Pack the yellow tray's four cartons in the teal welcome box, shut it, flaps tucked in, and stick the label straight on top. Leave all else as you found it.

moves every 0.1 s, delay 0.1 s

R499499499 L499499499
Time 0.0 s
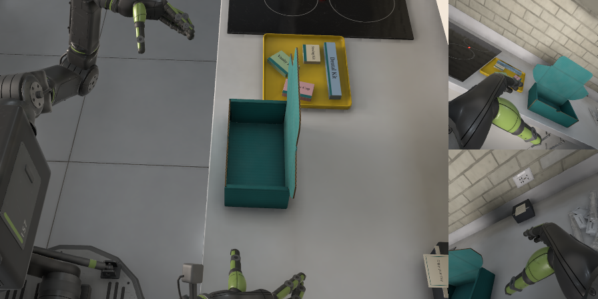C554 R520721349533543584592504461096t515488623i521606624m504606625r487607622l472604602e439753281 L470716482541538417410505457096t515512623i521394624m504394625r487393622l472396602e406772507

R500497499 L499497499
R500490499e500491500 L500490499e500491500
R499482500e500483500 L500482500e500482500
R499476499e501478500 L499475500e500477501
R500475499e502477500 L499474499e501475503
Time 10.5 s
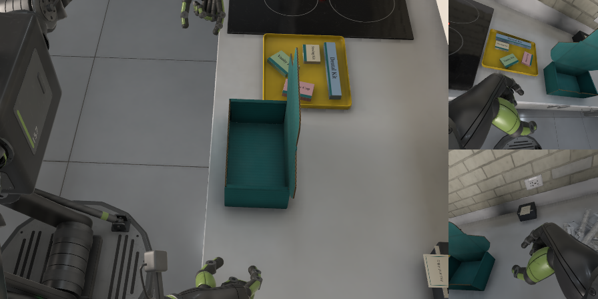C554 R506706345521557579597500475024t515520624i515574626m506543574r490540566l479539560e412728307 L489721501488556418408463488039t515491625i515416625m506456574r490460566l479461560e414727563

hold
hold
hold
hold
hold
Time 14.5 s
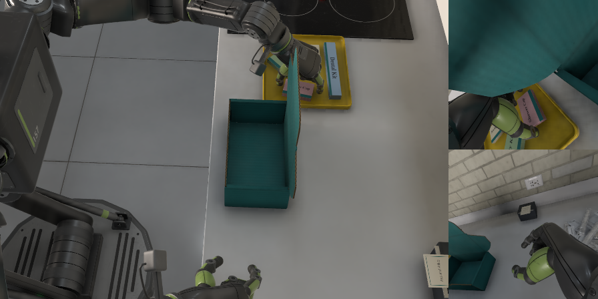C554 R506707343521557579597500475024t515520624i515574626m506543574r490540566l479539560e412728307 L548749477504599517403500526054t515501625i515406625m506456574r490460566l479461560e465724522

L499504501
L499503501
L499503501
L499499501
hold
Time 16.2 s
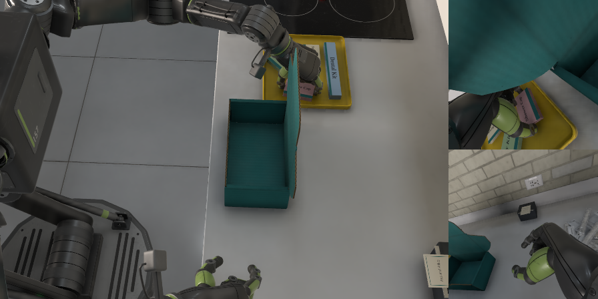C554 R506707343521557579597500475024t515520624i515574626m506543574r490540566l479539560e412728307 L548751477504599517404500526045t515495624i514413625m506456574r490460566l479461560e465725522

Lt500490500i501510500m500500497r500500497l501500497
hold
L499499501t501489500i501512500m500500497r500500497l501499497
L499495501m500500497r500500497
L499490501m500500497r500500497l501500498
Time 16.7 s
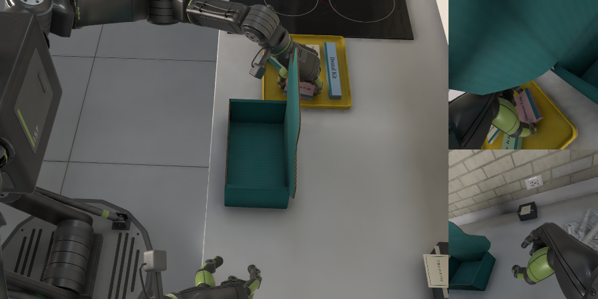C554 R506707343521557579597500475024t515520624i515574626m506543574r490540566l479539560e412728307 L548750477504598517403500526043t515493624i515414625m506456570r490460562l479460556e465725522

L499484501m500500497r500500497l500500498
L499480501
L499478501m500500497r500499497l500500498
L499479501
L499487501m500500497r500499498l500499498
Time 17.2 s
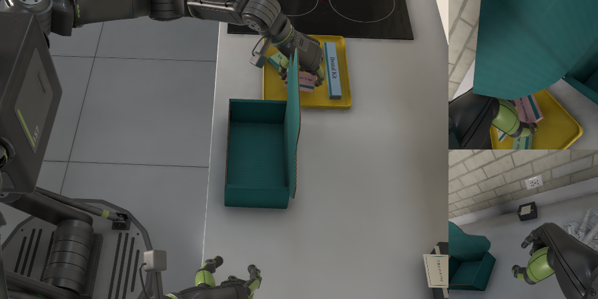C554 R506707343521557579597500475024t515520624i515574626m506543574r490540566l479539560e412728307 L548741477504598517404500526043t515494625i515414625m506456565r490459558l479460553e467720521

hold
hold
Lm500499499r500499499l500499499
hold
L499499501
Lr499499499
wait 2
L493487507500504500500
L485475513500509500500
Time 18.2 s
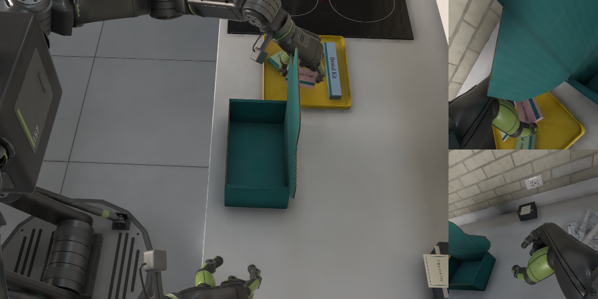C554 R506707343521557579597500475024t515520624i515574626m506543574r490540566l479539560e412728307 L547739477504599517404499527044t515494625i515414625m506455563r490457556l478458551e467719522

L476470521500515500500
L469472524500520500500
L465475518500523500500
L465479506499524500500
L468485488499524501500
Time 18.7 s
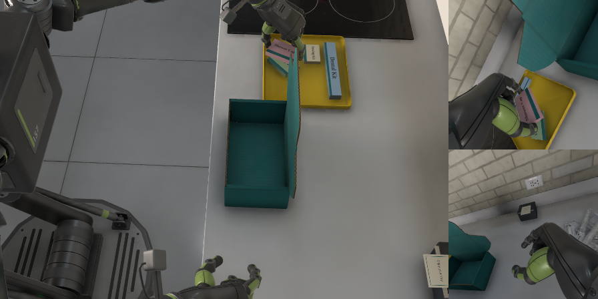C554 R506707343521557579597500475024t515520624i515574626m506543574r490540566l479539560e412728307 L533725486511598515418501558044t515494625i515414625m506455563r490457556l478458551e459716536

L471491472500524501500
L475496461500524501500
L478499455500523501500
L483501452500522501500e513501480
L488503451500522500500
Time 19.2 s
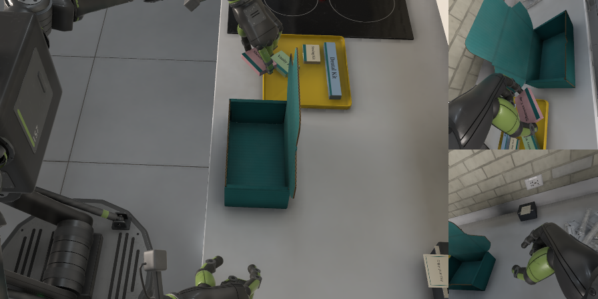C554 R506707343521557579597500475024t515520624i515574626m506543574r490540566l479539560e412728307 L520722468515598509451500587044t515494625i515414625m506455563r490457556l478458551e463717530

L493504451499522500500
L497505451499522500500
L500506451500521500500
L501506453500520500500
L501504461499517500500
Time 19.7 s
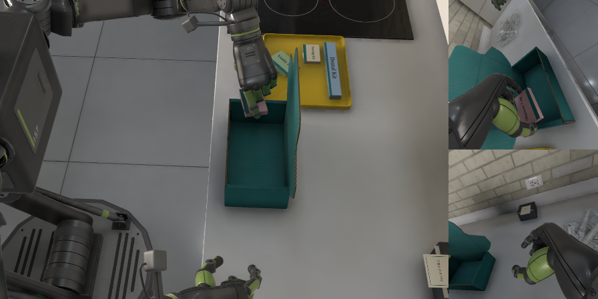C554 R506707343521557579597500475024t515520624i515574626m506543574r490540566l479539560e412728307 L518725440517598502490499600044t515494625i515414625m506455563r490457556l478458551e471717511

L501502472499513500500
L500501487
L499500497
L499499502500500499500
hold
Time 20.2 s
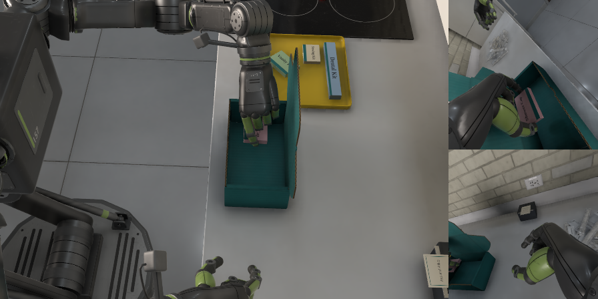C554 R506707343521557579597500475024t515520624i515574626m506543574r490540566l479539560e412728307 L518727429517599499506500600044t515494625i515414625m506455563r490457556l478458551e473716504

L499499501
L499501501
L500513501
L501527502
L501538503
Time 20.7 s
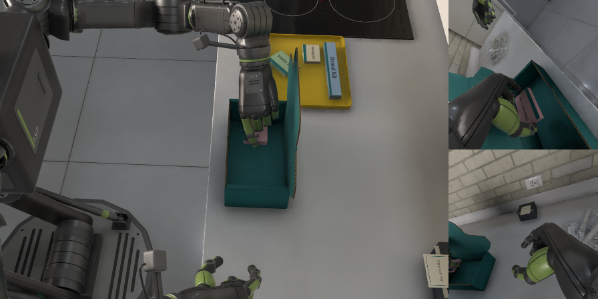C554 R506707343521557579597500475024t515520624i515574626m506543574r490540566l479539560e412728307 L519731429518598499506500600044t515494625i515414625m506455563r490457556l478458551e472720504

L501541503
L500534502
L499523501
L498515501
L498511501
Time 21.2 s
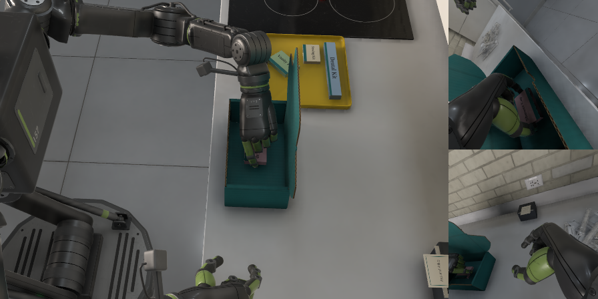C554 R506707343521557579597500475024t515520624i515574626m506543574r490540566l479539560e412728307 L519748430518598499506500600044t515494625i515414625m506455563r490457556l478458551e469729506

L499506501
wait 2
Lt500494500i500505500
Lt500501500i500501500
Lt500502500i500498500
Lt500504500i500496500
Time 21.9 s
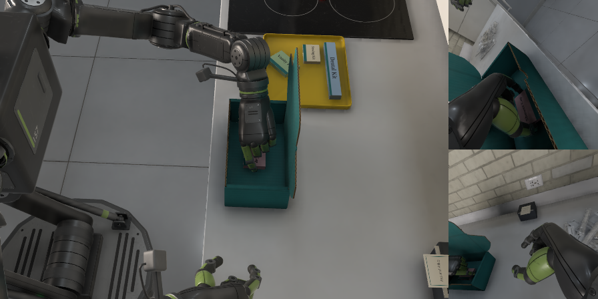C554 R506707343521557579597500475024t515520624i515574626m506543574r490540566l479539560e412728307 L519751430518598499506500600046t515495624i515414625m506455563r490457556l478458551e469730507

Lt500504500i500493500m500501503r500501502l500501501
Lt500504500i500493500m500500506r501503503l501503503
Lt500501500i500495500m500500506r500502506l501502505
Lm500500506r500501504
L499491501t500498500i500503500m500501506r500500507l500500506
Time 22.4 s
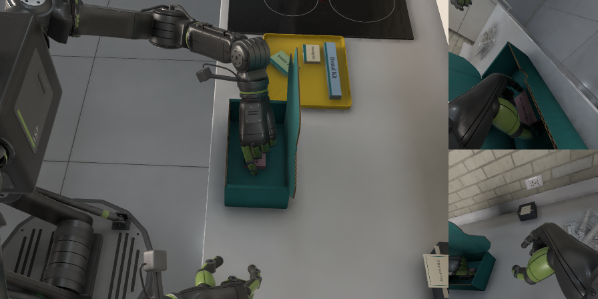C554 R506707343521557579597500475024t515520624i515574626m506543574r490540566l479539560e412728307 L519751430518598499505500600054t515500625i515405625m506456569r490460561l479461555e469730507

L499476501t500494501i500508501m500501503r500500503l500500503
L499462504499500499500t501490501i501512501m500500497r500499498l501499499e507478501
L499454510499500496500t500499500i500501500m500500501r500500501l501500501
L499455522500499491500t500500499i500500499m500500502
L499463535500499486500t500504499i500496499r500500502l500500502
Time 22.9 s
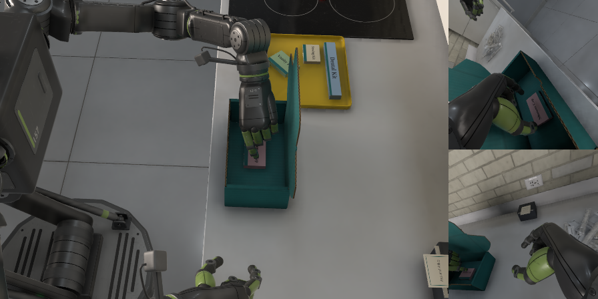C554 R506707343521557579597500475024t515520624i515574626m506543574r490540566l479539560e412728307 L519734433522598498505500600043t515493625i515413626m506457573r490460564l479461558e471721510

L501472544499500484500r500500501
L503480548499500485500
L506490550499499487500
L509499551500499490500
L512505551500500492500t499500500
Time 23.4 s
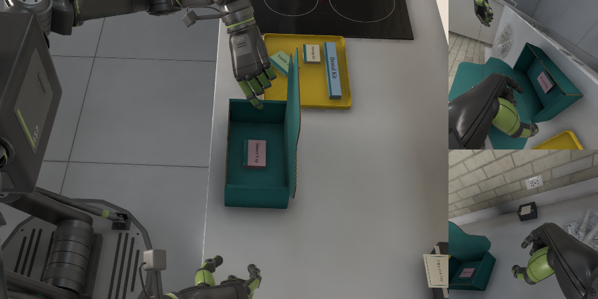C554 R506707343521557579597500475024t515520624i515574626m506543574r490540566l479539560e412728307 L522723457548588498504500600047t516496624i515411625m506457574r490460566l479461559e462722530

L515508549500500494500
L518511548500500495500
L521513546500500496500
L526514544500500497500
L530515540500500498500
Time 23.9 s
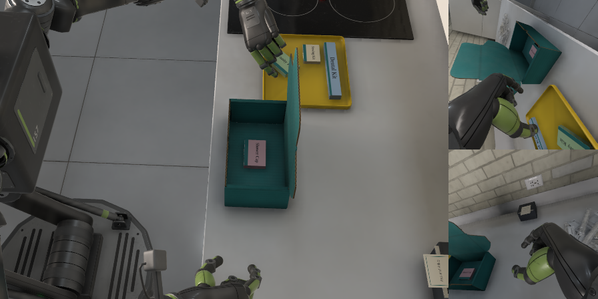C554 R506707343521557579597500475024t515520624i515574626m506543574r490540566l479539560e412728307 L533729483556583498504500600047t515496624i515411625m506457574r490460566l479461559e454725540

L532516538
L533516535
L534516534
L534516534
L526518527
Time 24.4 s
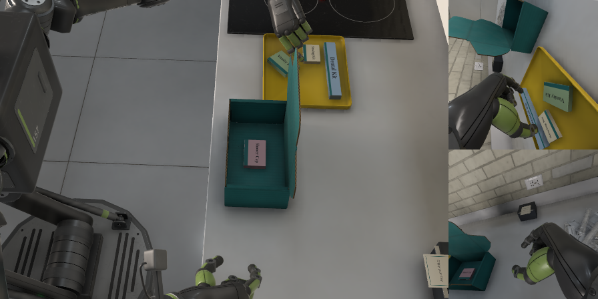C554 R506707343521557579597500475024t515520624i515574626m506543574r490540566l479539560e412728307 L552738503557582497504501600047t515496624i515411625m506457574r490460566l479461559e460721533

L513522514
L504519505501499499500
L500509501
hold
hold
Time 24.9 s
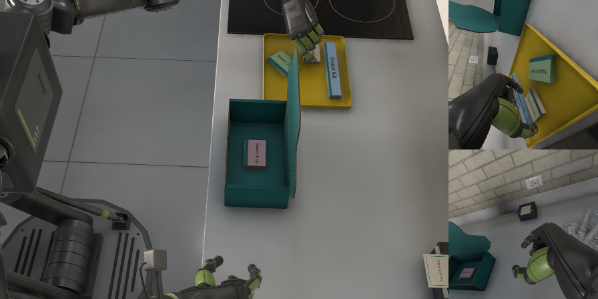C554 R506707343521557579597500475024t515520624i515574626m506543574r490540566l479539560e412728307 L558747509557582498503500600047t515496624i515411625m506457574r490460566l479461559e462721530

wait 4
L499498500
hold
L499499500
hold
hold
L497501500500501500500
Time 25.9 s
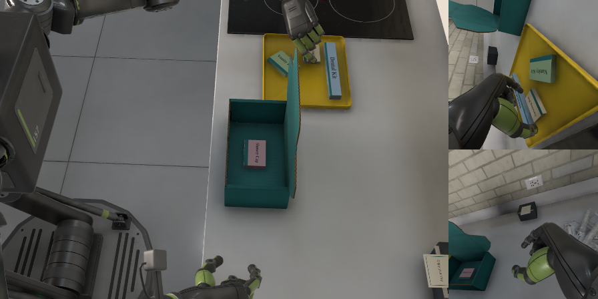C554 R506707343521557579597500475024t515520624i515574626m506543574r490540566l479539560e412728307 L558747509557582498503500600047t515496624i515411625m506457574r490460566l479461559e462721530

L496503500500502500500
L497504501
L498504501
L499504501
L499504500
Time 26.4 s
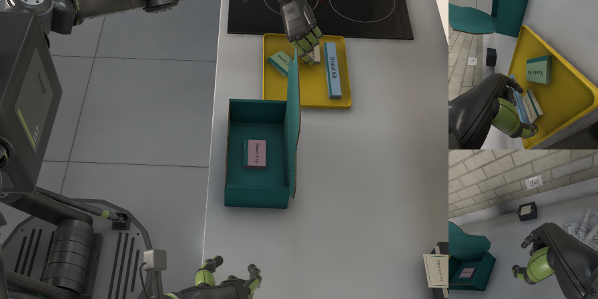C554 R506707343521557579597500475024t515520624i515574626m506543574r490540566l479539560e412728307 L557749509557582497505500600047t515496624i515411625m506457574r490460566l479461559e461723530

L499503500
L499503500
L499503500
L499503500
L499499500
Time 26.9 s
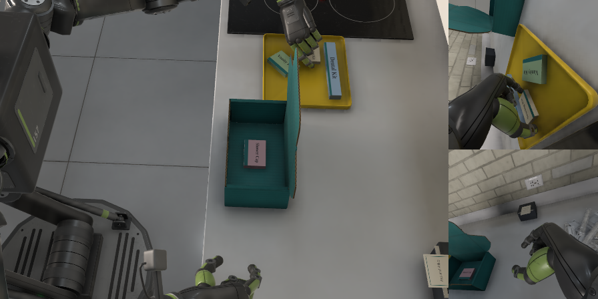C554 R506707343521557579597500475024t515520624i515574626m506543574r490540566l479539560e412728307 L557751508557582497505500600047t515496624i515411625m506457574r490460566l479461559e461724530

hold
hold
L499499501
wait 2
Lt500495500i500506500
hold
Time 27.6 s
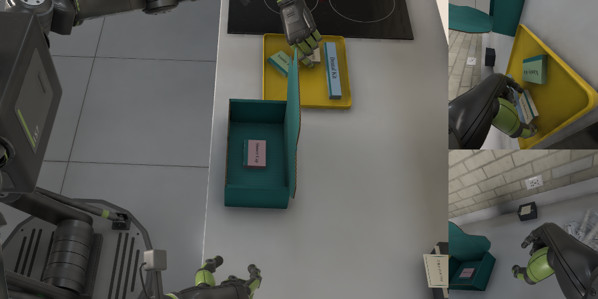C554 R506707343521557579597500475024t515520624i515574626m506543574r490540566l479539560e412728307 L557751508557582497505500600046t515495624i515412625m506457574r490460566l479461559e461724530

Lt500495500i500506500
Lt500496500i500506500
Lt500496500i500506500
Lt500501500i500501500
Lt501496500i501505500m500500499r500500499
Lt501490500i501509500m500500497r500500497l500500497
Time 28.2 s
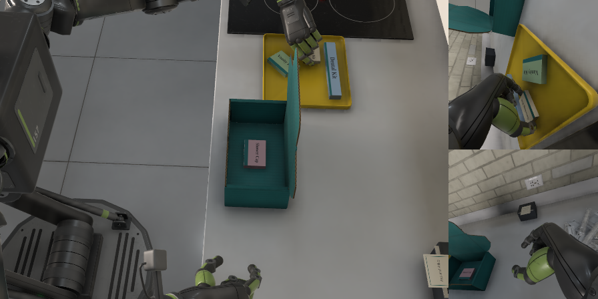C554 R506707343521557579597500475024t515520624i515574626m506543574r490540566l479539560e412728307 L557751508557582497505500600038t515491624i515418625m506457574r490460566l479461559e461724530

L499498501i501510500l501500497
L499495501t500489499i501511499m500500497r500500497
L499490500m500500497r500500497l501499498
L499484500m500500497l500500498
L499479500m500500497r500500497l500500498
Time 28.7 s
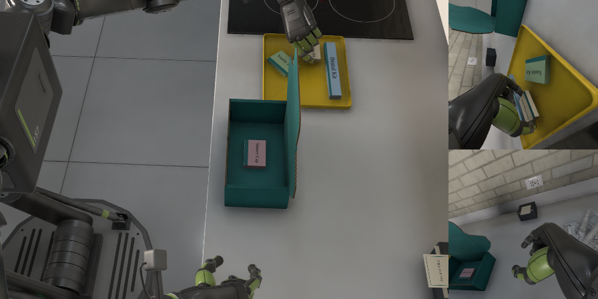C554 R506707343521557579597500475024t515520624i515574626m506543574r490540566l479539560e412728307 L557747509557582497505500600036t515489624i515420625m506457569r490460561l479460555e462722530

L499478500m500500497l500500498
L499480501m500500497r500499497l500499498
L499487501
Lm500499498l500499498
Lm500499498r499499499
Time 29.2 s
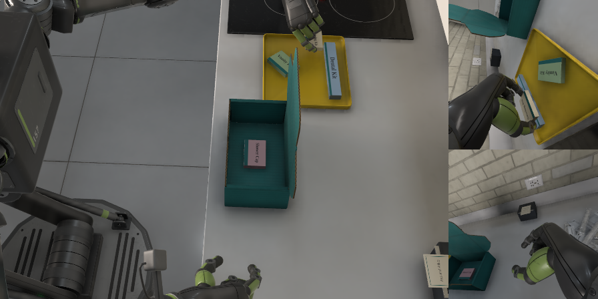C554 R506707343521557579597500475024t515520624i515574626m506543574r490540566l479539560e412728307 L557740509557582497505500600036t515489624i515420625m506456564r490459557l478459552e463718530

L499499500
L497497499
L491488495500496500500m500499499r500499499l500499499
L483478490500491500500
L474477485500487500500
L468481481500484500500
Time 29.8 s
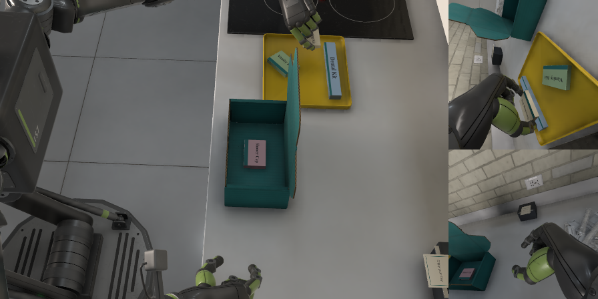C554 R506707343521557579597500475024t515520624i515574626m506543574r490540566l479539560e412728307 L552734506557582503496500600037t515489624i515420625m506455562r490458556l478458551e457722536

L465482476499482499500
L464480470499480499500
L465479464499478500500
L468479460499477500500
L472479458499477500500
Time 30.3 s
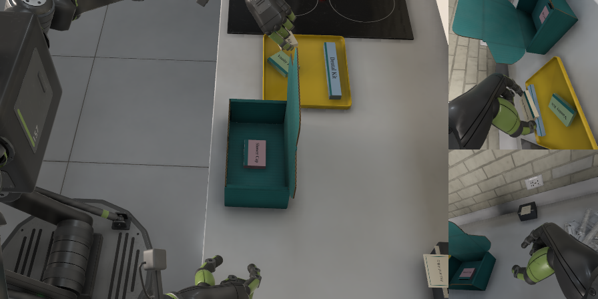C554 R506707343521557579597500475024t515520624i515574626m506543574r490540566l479539560e412728307 L533724491553581523460500591037t515489624i515420625m506455562r490458556l478458551e453723541

L474479456499477500500
L476480456500477500500
L477481456500477500500
L480487457499476500500e529475453
L484497459499475500500e523471456
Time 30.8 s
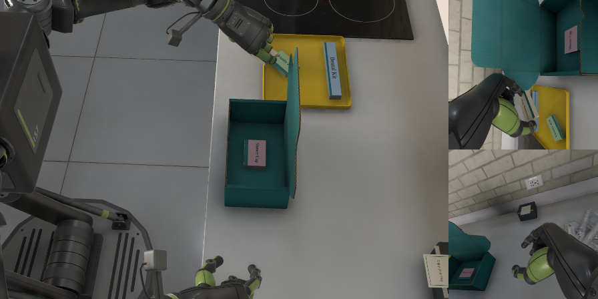C554 R506707343521557579597500475024t515520624i515574626m506543574r490540566l479539560e412728307 L520714468538582543425500566037t515489624i515420625m506455562r490458556l478458551e468714521

L491509464500475500500e517472460
L499520468500475500500e513476462
Re501501500 L505532472500475500500e509483462
L509540475499476500500e507489461
L509544480499480499500e504492466
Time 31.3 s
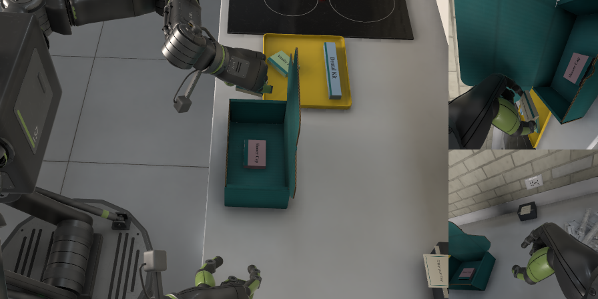C554 R506707343521557579597500475024t515520624i515574626m506543574r490540566l479539560e412727307 L518725449514581556403500525037t515489624i515420625m506455562r490458556l478458551e475702499

L507548487499485499500e502497476
L503544494499491500500e501499484
L501533499e501503492
L499525501e501510498
L499518501e500509500
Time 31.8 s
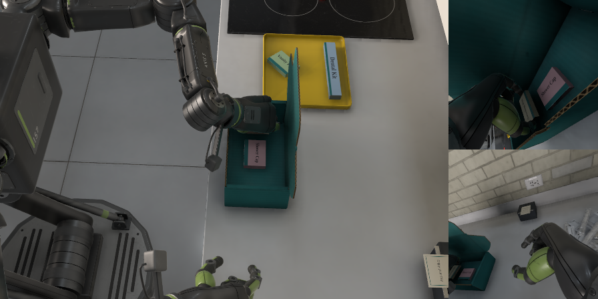C554 R506707343521557579597500475024t515520624i515574626m506543574r490540566l479539560e412727307 L520747444503582558400500505037t515489624i515420625m506455562r490458556l478458551e475703492

L499511501
hold
hold
hold
hold
hold
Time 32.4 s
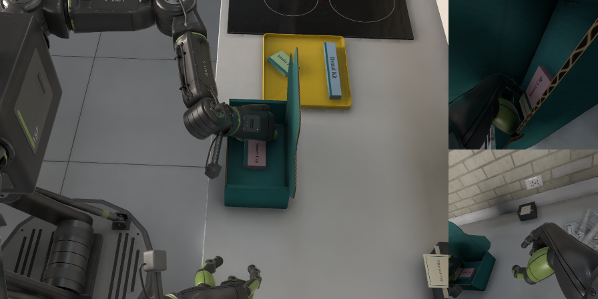C554 R506707343521557579597500475024t515520624i515574626m506543574r490540566l479539560e412728307 L520751444503582557400500505037t515489624i515420625m506455562r490458556l478458551e475704492

L499499502
Lt502489499r500499500
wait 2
Lt500495500i500505500
Lt499500500i500501500
Lt499502500i500498500r500501500
Lt499504500i500496500
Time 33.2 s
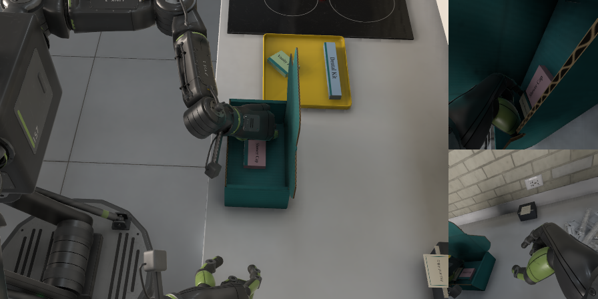C554 R506707343521557579597500475024t515520624i515574626m506543574r490540566l479539560e412728307 L520751444503582557400500505039t516491624i515419625m506455562r490457556l478458551e475704493

Lt499505500i500493500m500501503r500501502l500501501
Lt500503500m500501506r500501504l501503503
Lt500501500i500497500l500501504
Lm500500506r500501506l501502504
L499491501t500497500i500502500m500501507r500501506l501501506
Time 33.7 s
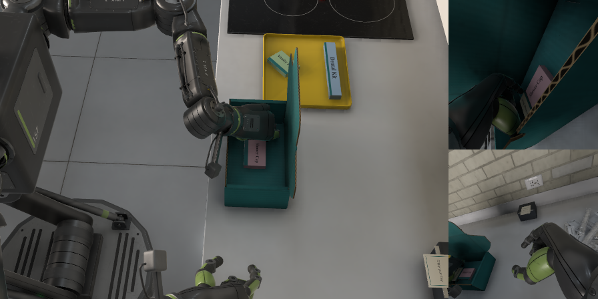C554 R506707343521557579597500475024t515520624i515574626m506543574r490540566l479539560e412728307 L520751444503582557400500505046t515495624i515412625m506456568r490459560l478460554e475704493

L499478501t500493500i501507500m500501503r500500503l501501504
L499465503499499499500t500499500i500501500m500500503r500500503l500500503e499476502
L498456507497498499500t500495500i500505500m500500501r500500501l500499500e496459507
L496454517492495497500t500501500i500501500r500500501l500500501e492452519
L494458528487491496500t500496500i500505500m500500499l501500500e487456533
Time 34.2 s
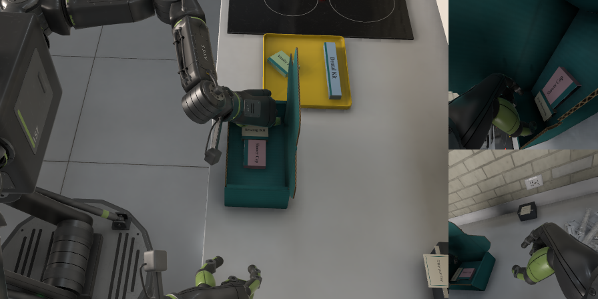C554 R506707343521557579597500475024t515520624i515574626m506543574r490540566l479539560e412728307 L520735446503584555400502503038t515490624i515417625m506457574r490460566l479461559e474689497

L494465536483489495500t500501500i500499500m500500501l500500501e484468543
L495471539481488495500m500500501e484485547
L499479540480488494500t500501500e484498548
L505488542481488494500
L510498543481488494500
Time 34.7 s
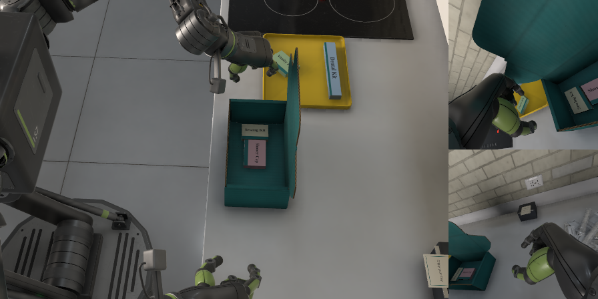C554 R506707343521557579597500475024t515520624i515574626m506543574r490540566l479539560e412728307 L519720464504597525402509480038t515490624i515417625m506457575r490460566l479461560e465681523

L515506543481488494500
L518513543481488494500
L519519541482489494500
L520523539482489494500
L522527536482489494500
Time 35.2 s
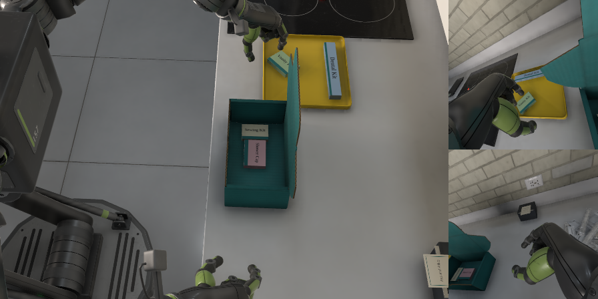C554 R506707343521557579597500475024t515520624i515574626m506543574r490540566l479539560e412728307 L529727485513599491410508456038t515490624i515417625m506457575r490460566l479461560e454694543

L522530533483489494500
L520531531484489495500
L514529524487492496500
L507527512493496497500
L501519503
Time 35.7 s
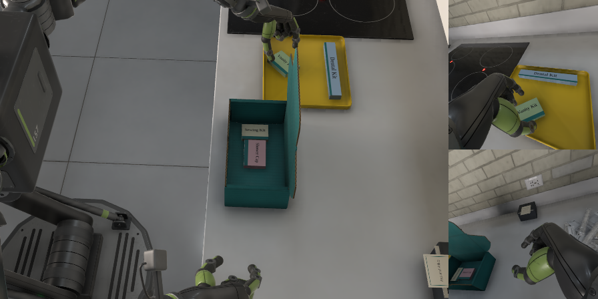C554 R506707343521557579597500475024t515520624i515574626m506543574r490540566l479539560e412728307 L539743500525591467420500440038t515490624i515417625m506457575r490460566l479461560e447705550

L499508501
L499501500
hold
hold
hold
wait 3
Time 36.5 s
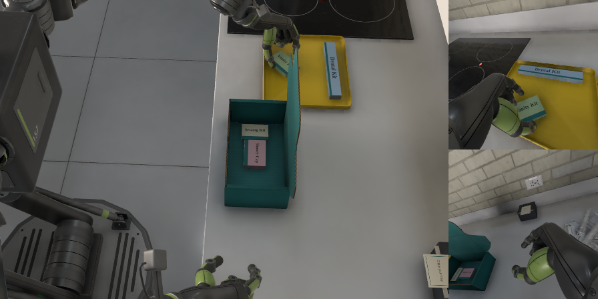C554 R506707343521557579597500475024t515520624i515574626m506543574r490540566l479539560e412728307 L540747500526591467421501439038t515490624i515417625m506457575r490460566l479461560e447706550

L499500500
L499502500
L499504500
L499504500
L499504500
L499504500
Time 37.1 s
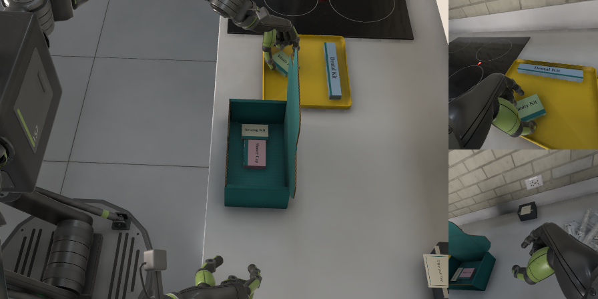C554 R506707343521557579597500475024t515520624i515574626m506543574r490540566l479539560e412728307 L540749500526591467420501439038t515490624i515417625m506457575r490460566l479461560e447707550

L499504501
L499504501
L499503501
L499499500
hold
hold
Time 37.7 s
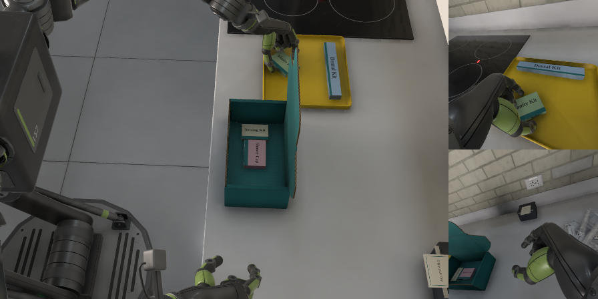C554 R506707343521557579597500475024t515520624i515574626m506543574r490540566l479539560e412728307 L540750500526591467421500439038t515490624i515417625m506457575r490460566l479461560e447708550

hold
L499499501
hold
Lt500499500i500501500
Lt500495500i500505500
hold
Lt500495500i500505500
Lt500496500i500505500
Lt499496500i500505500
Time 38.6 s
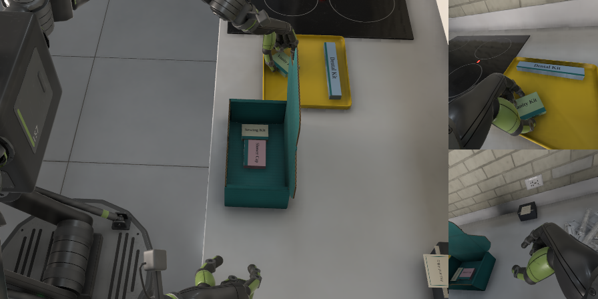C554 R506707343521557579597500475024t515520624i515574626m506543574r490540566l479539560e412728307 L540750500526591467420500439029t516485625i515424626m506457575r490460566l479461560e447708550

Lt499501500i500501500
Lt500496499i501504499m500500499l500500499
Lt500491499i501509499m500500497r500500497l501500497
Lt501490499i501509499
Lt500489499i500510499m500500497r500500497l501499497
L499496500m500500497r500500497l501500497
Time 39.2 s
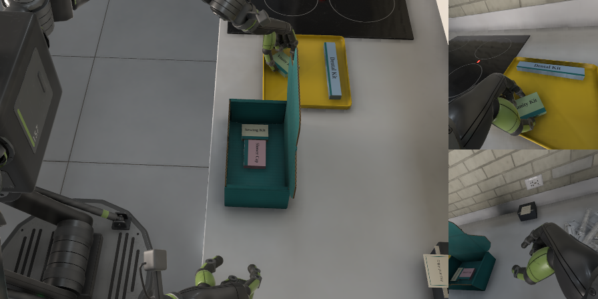C554 R506707343521557579597500475024t515520624i515574626m506543574r490540566l479539560e412728307 L540750500526591467421500439027t516483624i515425625m506456572r490460563l479461557e447708550

L499492500i501511498m500500497r500500497l500500498
L499486500m500500497r500500497l500500498
L499482501
L499479501m500500497r500499497l500499498
L499478500
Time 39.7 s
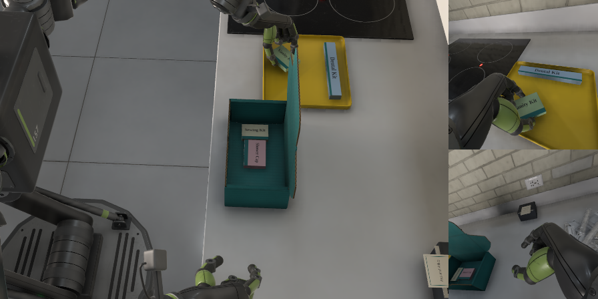C554 R506707343521557579597500475024t515520624i515574626m506543574r490540566l479539560e412728307 L540743500526591467420501439027t515483624i515426625m506456567r491460559l479460553e447706550

L499484500m500500497l500499498
Lm500500497r499499498
L499498501
Lt501489498i501510498m500499499r499499499l500499499
hold
L497493496500501500500
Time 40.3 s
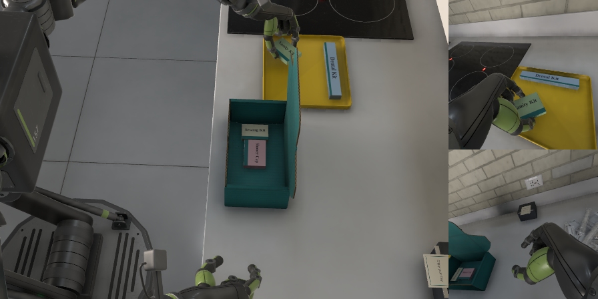C554 R506707343521557579597500475024t515520624i515574626m506543574r490540566l479539560e412728307 L540739500526591467420501439027t515483624i515426625m506456563r490458556l478458551e447704550

L492483488500503500500
L485479477500507500500
L479481467500511500500e502492498
L476483460499512500500e504490496
L475485459499512500500
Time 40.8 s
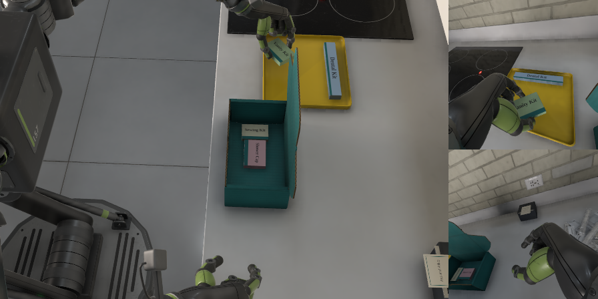C554 R506707343521557579597500475024t515520624i515574626m506543574r490540566l479539560e412728307 L532731488522591464414501450028t515483624i515426625m506455563r490458556l478458551e448700549

L477487458500512500500
L480488456500512500500
L484491454500511501500
L487493453500510501500
L488494452499509500500e520492475
